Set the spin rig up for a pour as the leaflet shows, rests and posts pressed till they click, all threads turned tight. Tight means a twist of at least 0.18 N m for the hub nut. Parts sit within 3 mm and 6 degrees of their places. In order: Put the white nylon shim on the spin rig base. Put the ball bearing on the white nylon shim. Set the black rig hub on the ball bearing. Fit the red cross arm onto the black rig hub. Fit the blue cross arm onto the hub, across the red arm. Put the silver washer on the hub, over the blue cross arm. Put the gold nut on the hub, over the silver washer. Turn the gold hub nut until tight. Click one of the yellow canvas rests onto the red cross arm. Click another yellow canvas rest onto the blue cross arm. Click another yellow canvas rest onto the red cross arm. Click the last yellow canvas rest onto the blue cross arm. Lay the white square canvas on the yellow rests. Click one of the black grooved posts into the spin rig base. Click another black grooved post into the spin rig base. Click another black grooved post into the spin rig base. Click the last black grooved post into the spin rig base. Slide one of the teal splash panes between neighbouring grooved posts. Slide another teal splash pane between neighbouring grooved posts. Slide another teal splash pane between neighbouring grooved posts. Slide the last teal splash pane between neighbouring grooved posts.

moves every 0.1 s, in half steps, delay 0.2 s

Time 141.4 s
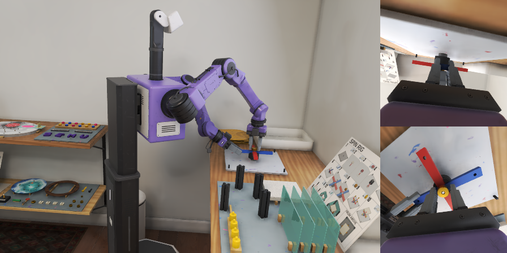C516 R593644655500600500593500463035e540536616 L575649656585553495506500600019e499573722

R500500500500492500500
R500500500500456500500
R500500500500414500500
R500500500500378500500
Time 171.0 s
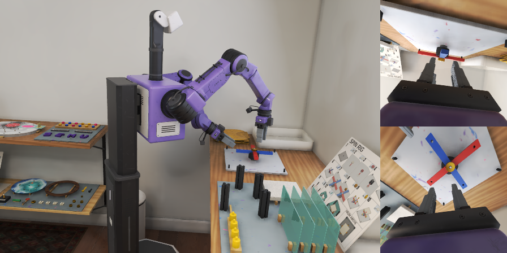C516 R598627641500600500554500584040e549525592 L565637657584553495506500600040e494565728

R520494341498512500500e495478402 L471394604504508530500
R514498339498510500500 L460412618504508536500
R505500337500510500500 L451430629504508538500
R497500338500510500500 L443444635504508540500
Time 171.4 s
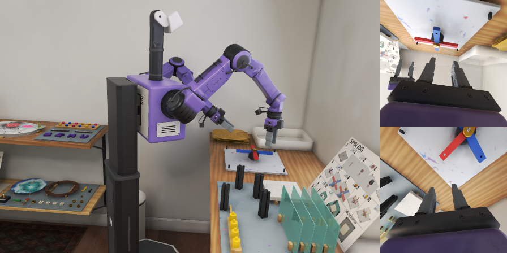C516 R604624615500600500560500580040e548520573 L562618670577563494510499600040e475543736

R489500338498512502500 L433456638504510542500
R481500339498512500500e465486408 L425466638504510544500e372500533
R472500341498512502500 L415476635504512544500e384528534
R464500342498512500500 L405486631506512546500e396544534
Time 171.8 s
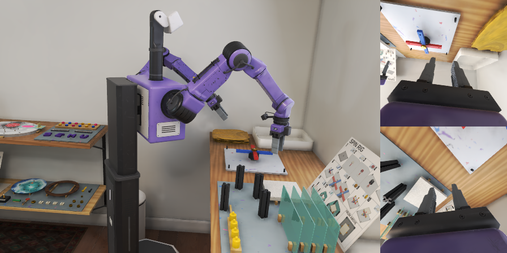C516 R605624593500600501564499577040e546518562 L555610687564576493513498599040e458536739

R454500344498512500500 L394494626506512546500e403546527
R446500347498512500500e439482437 L384498622509512548500e413546519
R438500349498512500500e438476463 L378500619511512548500e419546514
R428500354498512502500e444468499 L372504613511512548500e424550510
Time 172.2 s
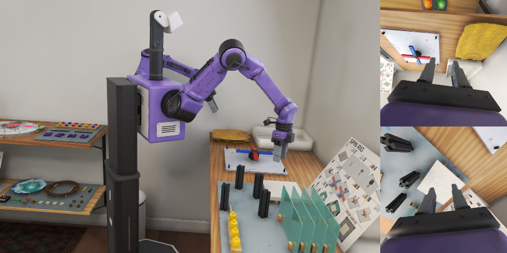C516 R601624569500600500568500573040e539516548 L541607707545589492519499598040e440541744

R422498358498512500500e452462531 L365504607513512547500e429568512
R415498362498512500500e460462546 L367504597512510545500e435582511
R407496367498512500500e469466550 L372504585512510541500e442590509
R399498371498512500500e474474543 L391504568512508535500e454578504
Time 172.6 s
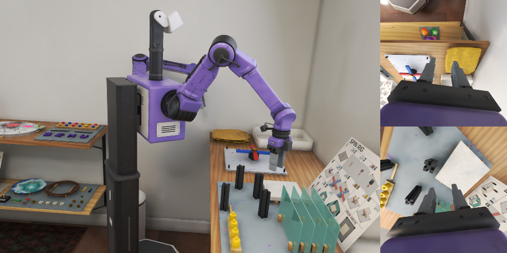C516 R591624547500600501573500569040e530512544 L522607724524597494525500597040e427549746

R391500378498512500500e480480533 L416502548509506528500
R386508384498512500500e483488521 L446502531
R380518394498512500500e488494507 L469500516505502512500
R377536406498510500500e500502492
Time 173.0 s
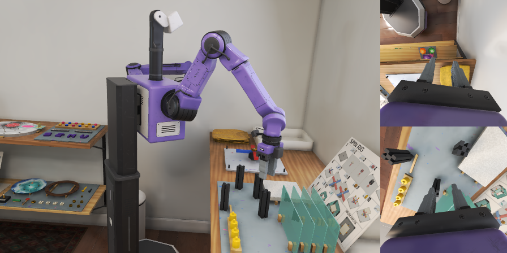C516 R575624525500600500577500564040e525507551 L503607735504600499530500595040e418563747

R378554418498510500500e515512477 L494500504
R390574434498508500500e532526464
R413590452498508502500e546538452
R442590469e549544449
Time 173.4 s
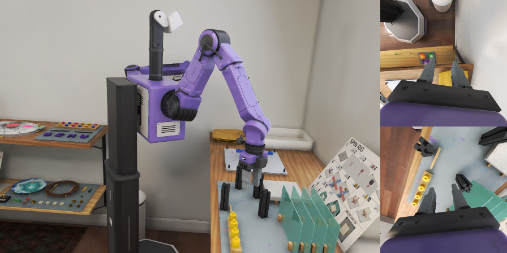C516 R557630511501600501581499559040e525508548 L501607737501600500531500595040e418564747

R467576484e542540458
R484552493e531530472
Re517518485
R498512500
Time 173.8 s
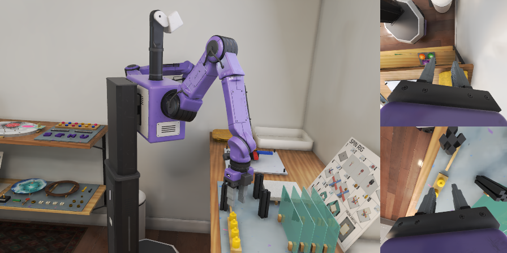C516 R548643506500600500582500557040e532514541 L501607737500600500531500595040e418564747

hold
hold
hold
R500500500
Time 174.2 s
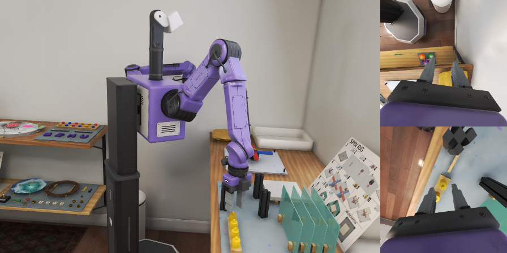C516 R547645506500600500582500557040e533515540 L501607737500600500531500595040e418564747

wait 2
R498514500500500498497e508510492
R496530500500500498497e515520483
R496548500e525532473
R496556500e526538469
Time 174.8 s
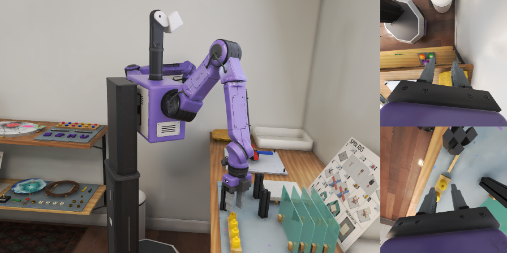C516 R547646506500600500582500557037e533515540 L501607737500600500531500595040e418564747

R498550500
R500538498500500500500
R500522500
hold
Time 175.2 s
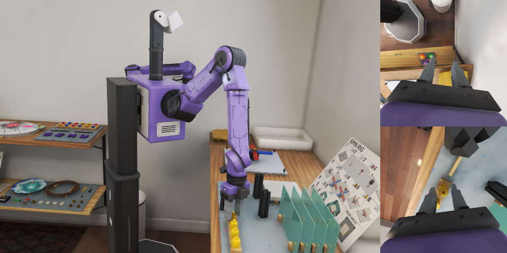C516 R547654505500600500582500557037e537521535 L501607737500600500531500595040e418564747

hold
hold
hold
R500500500500500500463
hold
